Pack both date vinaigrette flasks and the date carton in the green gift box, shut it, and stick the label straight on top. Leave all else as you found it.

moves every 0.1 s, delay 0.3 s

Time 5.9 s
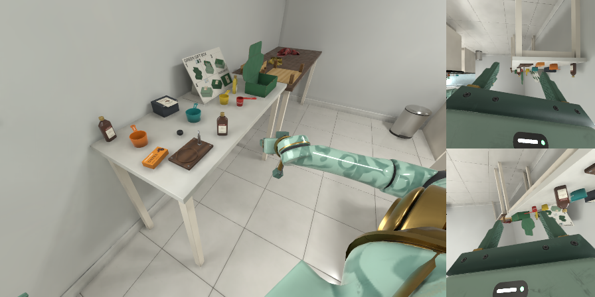C540 R548604385502553585400500502078e610573303 L416616264539552576416487553085e397577151 E466540

hold
hold
B500497504
B501492510
B502486517
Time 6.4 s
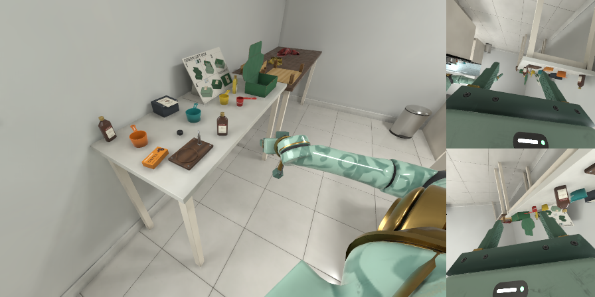C540 R548604385502553585400500502078e610573303 L422616261548550572417500556085e395574150 E466540

B503480524
B504475531
B505470538
B506464544
B507459550
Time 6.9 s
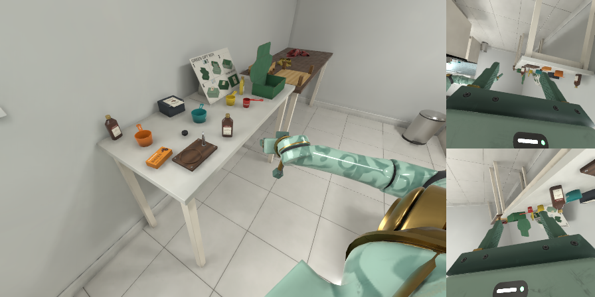C540 R548604385502553585400500502078e610573301 L422616261548550572417500556085e394574151 E466540

B508456555
B509451561
R500500500 B509448565
B510444569
B511442572
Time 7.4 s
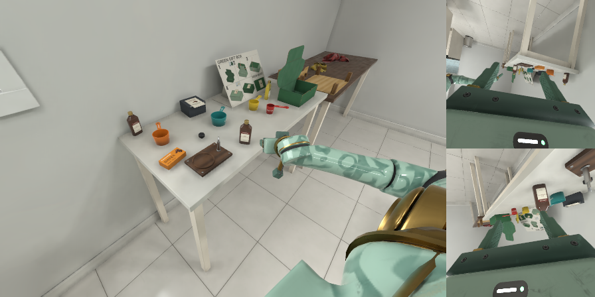C540 R548604385502553585400500502078e610573299 L422616261548550572417500556085e392574151 E466540

B512440575
B512439577
B512438578
B512438578
B512437578
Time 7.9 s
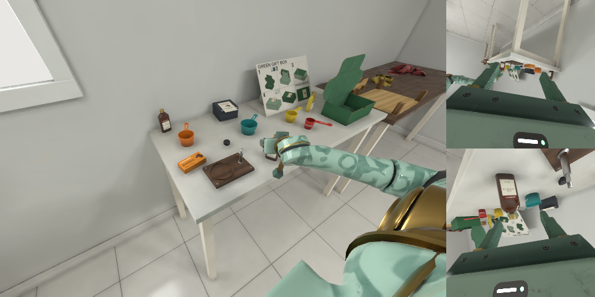C540 R548604385502553585400500502078e610573298 L422616261548550572417500556085e391574152 E466540

B512438576
B512440575
B511442573
B511444570
B510447566
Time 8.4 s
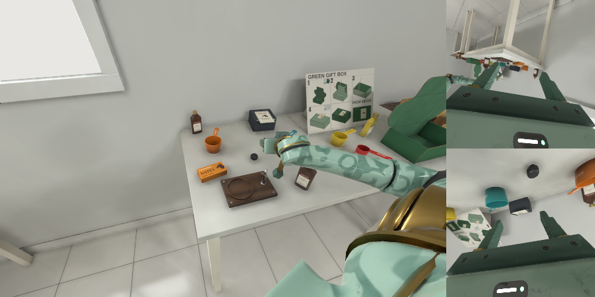C540 R548604385502553585400500502078e610573298 L421616261548550572417499556085e391574151 E466540

B509449562
B508453558
B507458552
B506463546
B506467540
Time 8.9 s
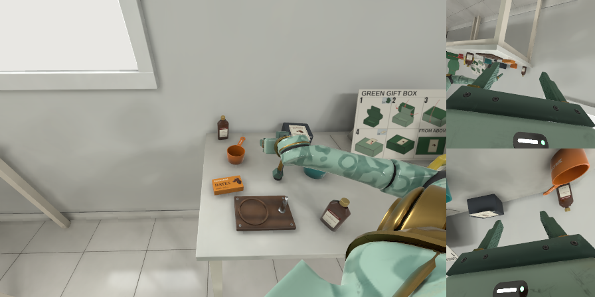C540 R548604385502553585400500502078e610573299 L422616261548550572417500556085e392574151 E466540

B505473534
B503479527
B502484519
B501490512
hold
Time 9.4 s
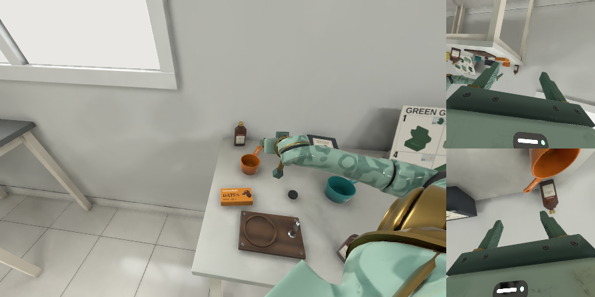C540 R548604385502553585400500502078e610573303 L421616261548550572417500556085e395574150 E466540

hold
hold
R500497500e501493502 L500497500e496492501
R501491500e503479505 L501490500e489476503
R500482500e503466508 L500482500e486463505
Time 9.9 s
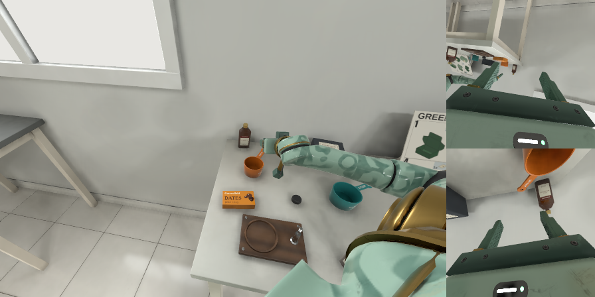C540 R548604385502553585400500502078e610573303 L422616261548550572417500556085e395574151 E466540

R500475499e503459508 L500476499e487458505
R500472499e503458507 L499472499e490459504
R500474499e502462506 L500473499e494465503
R500477500e501467504 L500477500e497471502
R500481500e500472502 L500481500e499477502
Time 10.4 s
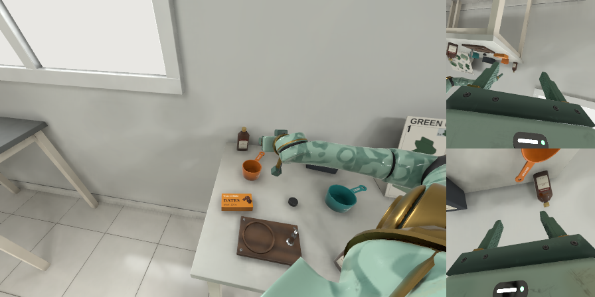C540 R547603387502553585400500502078e610568308 L421615263548550572417500556085e389568154 E466540

R500488500e499480501 L500488500e500483502
Re499488502 Le499491502
hold
hold
hold
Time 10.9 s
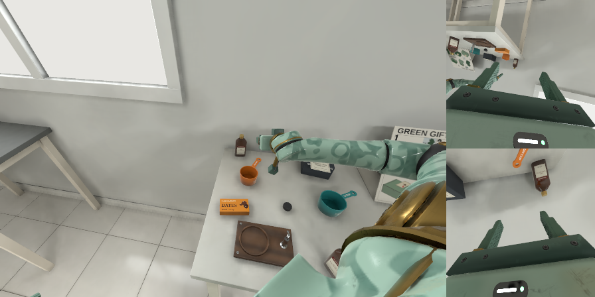C540 R545605389502553585400500502078e608563312 L419616265548550572417500556085e386564158 E466540

hold
R491511511
R480524523500499500500
R474530528500498500500
R474529527
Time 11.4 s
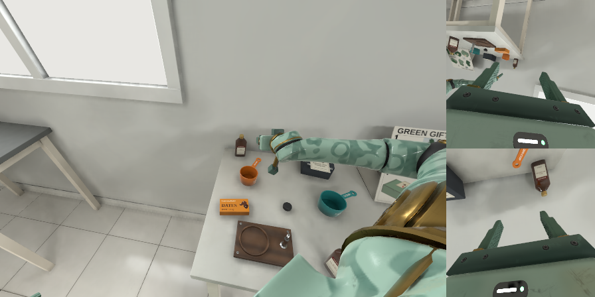C540 R545605390502553585400500502078e608562312 L419616265548550572417500556085e385563158 E466540

R475528526
R474528526500498500500
R474529527
R476527526501498501500
R485516515
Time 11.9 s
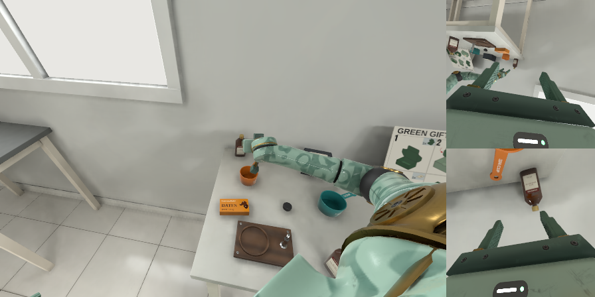C540 R532620404501553585400500500078e592583315 L419616265548550572417500556085e385563158 E466540

R494506505500499500500
hold
hold
R498509511500501500500
R495517523500502500500
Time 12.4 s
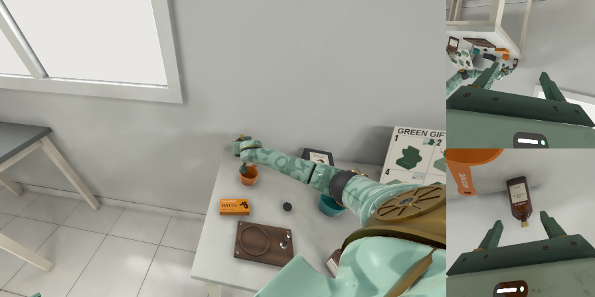C540 R524629413499553585400500498078e579590319 L419616265548550572417500556085e385563158 E466540

R495517525
R497514521501501500500
R499511518
R500509516
R500505510
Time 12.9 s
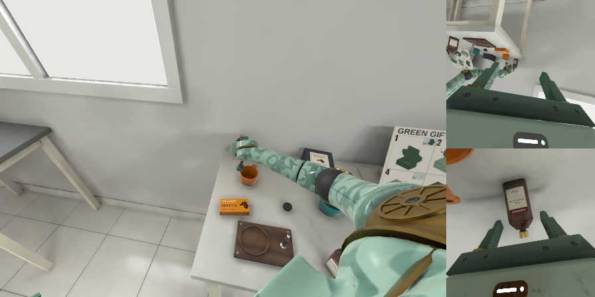C540 R523635421500553585400500500078e571591321 L419616265548550572417500556085e386563158 E466540

R500502503
hold
hold
R500499500500500501460
R500499500500500500460
R500499500500500500460
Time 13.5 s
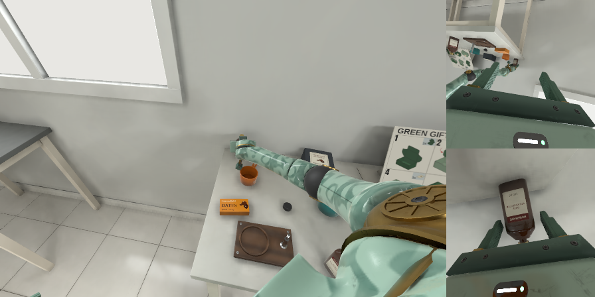C540 R523639426501553585400500500078e564590324 L419616265548550572417500556085e385563158 E466540

R500500499500500500490
R500500500500500500490
R500500500500500500490
hold
hold
hold
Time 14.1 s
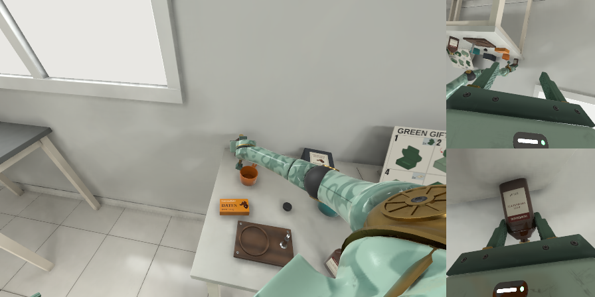C540 R523639426500553585400500500055e564590324 L419616265548550572417500556085e385563158 E466540

hold
R500484499 L481499501500496500500
R501467497 L461499502500492500500
R501455493499501502500 L452499502500491500500
R502455488498503505500 L456499502501492500500
R506466482495509513500 L473499501501495500500
R509480478492516521500 L490499500500497500500
R510490475491520527500
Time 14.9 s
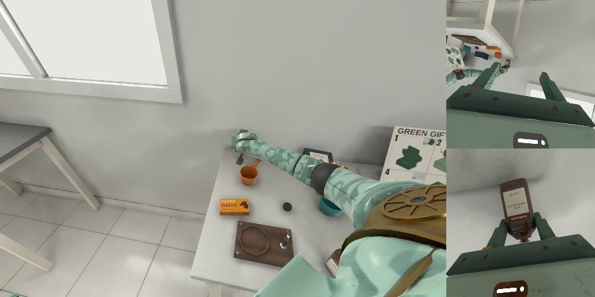C540 R523628425500553585400499501055e570588324 L406616266542550576413500549085e385561157 E466540

R511494473490522529500
R511494471489524529500
R510493470489525529500e504515484
R510493469489526529500 L500500500
R511492468489527528500
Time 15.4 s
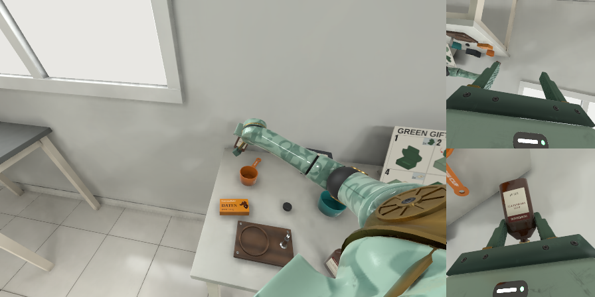C540 R527618413499564577411464529055e578589320 L399615266538550578410500544085e385560157 E466540

R511490468489527528500
R510489467489527527500
R510487466488528526500
R510486465488529525500
R511485463487529525500
